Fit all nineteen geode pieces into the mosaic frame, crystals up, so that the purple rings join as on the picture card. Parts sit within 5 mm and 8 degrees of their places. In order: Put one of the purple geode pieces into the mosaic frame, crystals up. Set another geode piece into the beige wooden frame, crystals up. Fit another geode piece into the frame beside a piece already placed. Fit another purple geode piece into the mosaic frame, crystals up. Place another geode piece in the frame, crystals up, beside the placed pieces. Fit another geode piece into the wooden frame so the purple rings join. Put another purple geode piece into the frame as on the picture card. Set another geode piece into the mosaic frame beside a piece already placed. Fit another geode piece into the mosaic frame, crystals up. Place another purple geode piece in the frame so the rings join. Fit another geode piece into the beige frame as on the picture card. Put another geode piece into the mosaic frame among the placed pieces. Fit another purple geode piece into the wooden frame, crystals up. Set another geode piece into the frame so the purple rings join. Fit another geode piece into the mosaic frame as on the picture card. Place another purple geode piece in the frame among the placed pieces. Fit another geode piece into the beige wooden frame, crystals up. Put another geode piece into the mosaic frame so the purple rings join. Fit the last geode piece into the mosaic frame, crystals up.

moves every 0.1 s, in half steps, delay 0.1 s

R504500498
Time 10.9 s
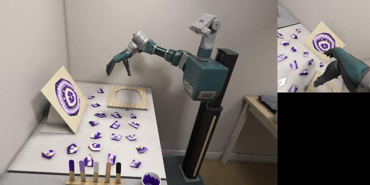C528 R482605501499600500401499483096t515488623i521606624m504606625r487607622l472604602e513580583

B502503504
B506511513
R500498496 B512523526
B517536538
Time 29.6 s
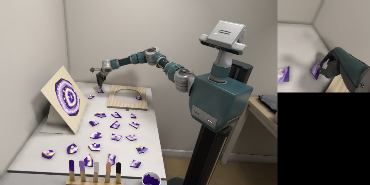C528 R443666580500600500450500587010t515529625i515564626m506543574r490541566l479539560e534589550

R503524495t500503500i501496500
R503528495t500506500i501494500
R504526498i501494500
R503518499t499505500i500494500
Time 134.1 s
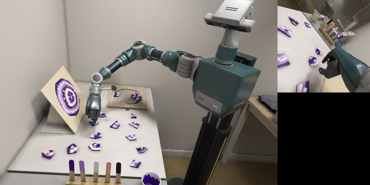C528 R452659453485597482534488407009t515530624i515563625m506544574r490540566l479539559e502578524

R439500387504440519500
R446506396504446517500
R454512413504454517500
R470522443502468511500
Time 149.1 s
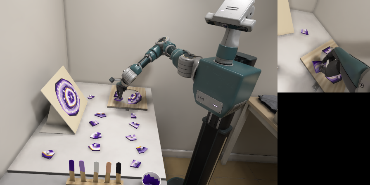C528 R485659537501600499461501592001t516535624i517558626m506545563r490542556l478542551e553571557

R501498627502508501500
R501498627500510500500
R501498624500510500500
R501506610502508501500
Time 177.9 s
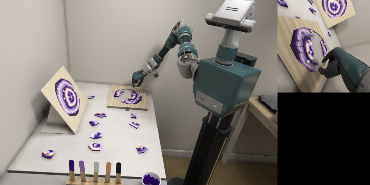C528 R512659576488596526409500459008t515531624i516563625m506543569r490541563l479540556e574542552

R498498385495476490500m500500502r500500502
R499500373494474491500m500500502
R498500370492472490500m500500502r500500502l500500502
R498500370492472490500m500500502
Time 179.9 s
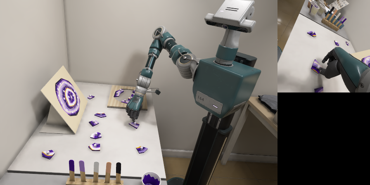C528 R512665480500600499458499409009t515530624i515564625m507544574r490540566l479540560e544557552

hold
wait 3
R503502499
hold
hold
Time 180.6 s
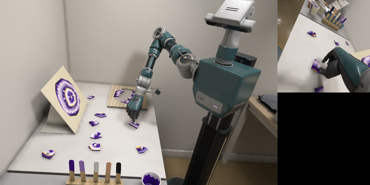C528 R512666481500600499458499409009t515530624i515564625m507544574r490540566l479540560e544557552

hold
R501510498
R501522498t500502500i500498500
R501528498t500504500i501496500
R501528498502500501500i501496500
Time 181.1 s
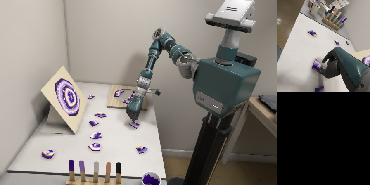C528 R512668481500600499457499409009t515530624i515564625m507544574r490540566l479540560e544559553

R501520498t500504500i501495500
R501512498t500504500i500496500
Ri500496500
Rt500502499i500497499
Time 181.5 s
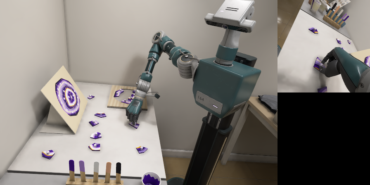C528 R512672481499600500457499409002t515534624i516559626m507544574r490540566l479540560e544564553

Rt501507497i501493497m500500498r500501498l500500498
Rt501511496i502489495m500500497r500500497
R501498498m500500497l501500497
R502480497t501511497i502490497m500500497r500500497
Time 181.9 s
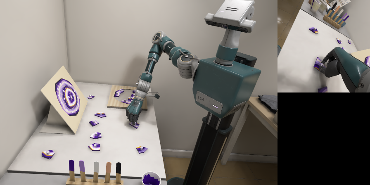C528 R512672481499600500457499409001t515535624i516558625m507544572r490540563l479540558e544564553

R504458498m500500497r500500497l501500498
R498440503500504500500m500500497l500500498
R491436513500512500500i501489496m500500497r500500497l500500498
R476454534500526500500
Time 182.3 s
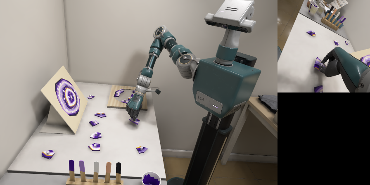C528 R511663482499600500456499410000t515536624i516558625m507544569r491540561l479540555e545556552

R460478558500542500500m500500497r499500497l500500498
R448494581500556500500
R445500593500566500500m500500497r500501498l500501498
R448500600500572500500e592556523
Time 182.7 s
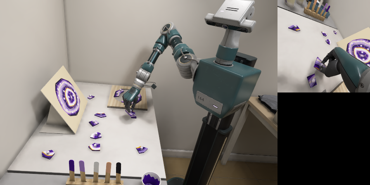C528 R501659498500600500425499434001t515536624i516558625m507544565r490540558l479540553e559553555

R454500601500572500500m500501498l500501498e586566517
R461498601503572499500m500501498r499501499
R467498600503572499500
R474498600502572501500
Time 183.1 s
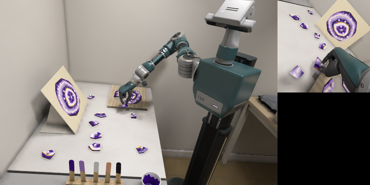C528 R493659516500600499403500475001t515536624i516558625m507545563r490541557l478541551e573563557

R480500601502572501500r500502499l500501500
R488500599502572501500
R494500598503572499500e516536498
R503500599503572499500e497506501
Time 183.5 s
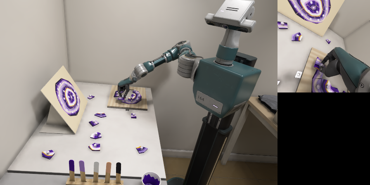C528 R490660540500600498405501533001t515536624i516558625m507545563r490543556l478542551e584576557

R507498600503572499500e486490503
R514498600502572501500
R520498598502572501500
R529498599503572499500
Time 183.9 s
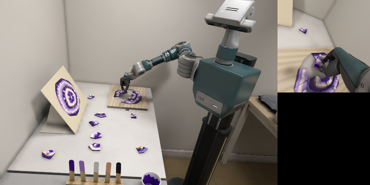C528 R492660562500600499435501576001t515536624i516558625m507545563r490543556l478542551e584577557

R534498598501572498500
R538504589501566498500e493522500
R535510575501554498500
R527522551503538499500
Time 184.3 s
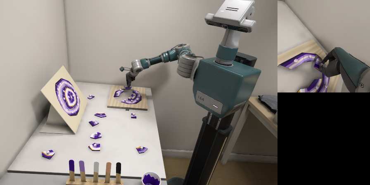C528 R500661581500600498476502597001t515536624i516558625m507545563r490543556l478542551e583581557

R517530530502522501500
R507530512
R502522501501502498500
R499510497
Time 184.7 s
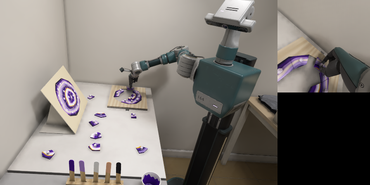C528 R502667585500600499486501599001t515536624i516558625m507545563r490543556l478542551e581584557

hold
R499500497
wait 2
R499500497500502500500
R499504497500504500500
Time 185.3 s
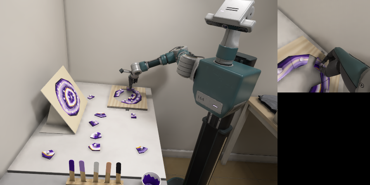C528 R502668585501600499487501599001t515536624i516558625m507545563r490543556l478542551e581584557

R499508497500504500500
R499510497
R503508499
R504508500
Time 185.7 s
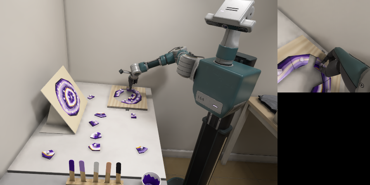C528 R502670585501600499488501599001t515536624i516558625m507545563r490543556l478542551e580585557

R504508500
R503506499
hold
hold
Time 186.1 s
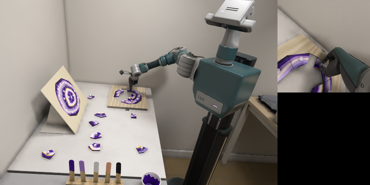C528 R503672585501600499488501599001t515535624i516558625m507545563r490543556l478542551e580585557

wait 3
R499500497
hold
hold
R499498497t500508498i501492498
R499496497t500503499i500497499
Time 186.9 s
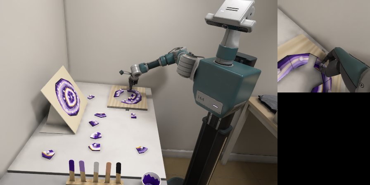C528 R503672585501600499488501599002t515535624i516558625m507545563r490543556l478542551e580585557

R499494497t500499500i500501500
R500494496t500499500
R500492496t500498500i500502500
R499490497t501498500i500502500
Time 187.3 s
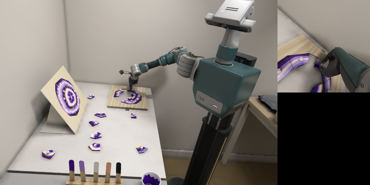C528 R503671585501600499488501599004t515533624i516560625m507545563r490543556l478542551e580585557

R498480499t500498500i499502500
R499468497t500498500m500500502r500499502l500499501
R499456490500498500500t500498500i500502500m500497504r500497503l500500503
R494452480500494500500i500502500m500500505r500499505l500499503
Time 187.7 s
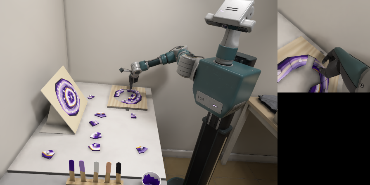C528 R502665585501600499488501599008t515531624i515562625m507544564r490542557l478541552e582582557

R487464454500486500500m500498505r500499503l501498506e507492500
R480482428500476500500m499500507r500500502
R472494399500466500500r500501504l500500503
R469498382500460500500m499501504r500500504l500500502
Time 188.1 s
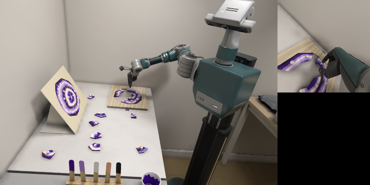C528 R499659572501600499472501596008t515530624i515564625m506543572r490541562l478540558e583580557

R465500373500456500500
R466502371500456500500m500500502e465506503
R466500371500456500500m500500501r500499501e457508503
R466500371500456500500r500499501l501500501e446506503
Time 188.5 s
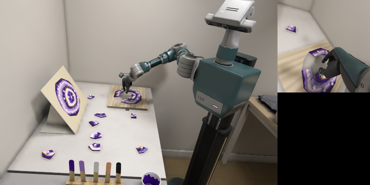C528 R492659545501600500444501583009t515530624i516564625m506543574r490541565l478539559e576580558

R466500369500456500500e436502504
R466500369498456499500r500500501e425504499
R466500371498456499500e419504496
R466500371500456500500
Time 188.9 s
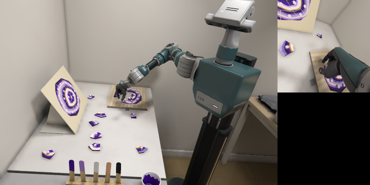C528 R485659519501600500420501561009t515530624i516564625m506543574r490540566l479539560e560581558

R466498371500456500500
R467498370500456500500
R467498370499456502500
R467500370497456501500
